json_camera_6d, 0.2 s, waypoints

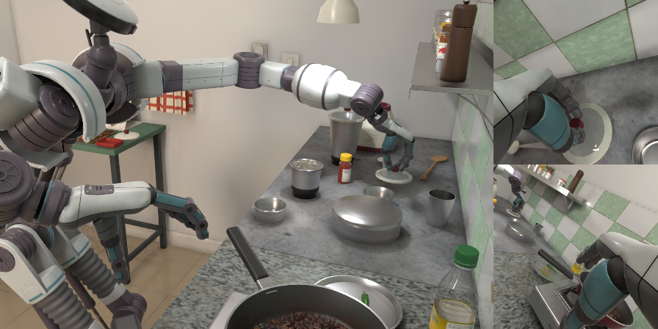R -141 136 712, 44 78 45, 85 -52 8, 119, tips 21 -14 152, 30 130 154, 6 130 155. L 495 3 1477, -1 93 37, -99 5 -15, 15, tips 22 -41 152, 31 -76 154, 6 -75 154. Base. Camera 1523, 1 -93 -36
{"right": {"position": [-0.141, 0.136, 0.712], "rotation": [-0.301, -0.350, 0.887, 0.848, -0.524, 0.081], "gripper": 0.119, "thumb": [0.021, -0.014, 0.152], "index": [0.030, 0.130, 0.154], "middle": [0.006, 0.130, 0.155]}, "left": {"position": [0.495, 0.003, 1.477], "rotation": [0.157, 0.365, -0.917, -0.988, 0.049, -0.150], "gripper": 0.015, "thumb": [0.022, -0.041, 0.152], "index": [0.031, -0.076, 0.154], "middle": [0.006, -0.075, 0.154]}, "base": [0.000, 0.000, 0.000]}

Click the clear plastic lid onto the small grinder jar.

{"right": {"position": [-0.141, 0.136, 0.712], "rotation": [-0.301, -0.350, 0.887, 0.848, -0.524, 0.081], "gripper": 0.119, "thumb": [0.021, -0.014, 0.152], "index": [0.030, 0.130, 0.154], "middle": [0.006, 0.130, 0.155]}, "left": {"position": [0.473, -0.038, 1.460], "rotation": [0.158, 0.365, -0.917, -0.987, 0.047, -0.151], "gripper": 0.000, "thumb": [0.025, -0.064, 0.144], "index": [0.030, -0.060, 0.148], "middle": [0.006, -0.068, 0.151]}, "base": [0.000, 0.000, 0.000]}
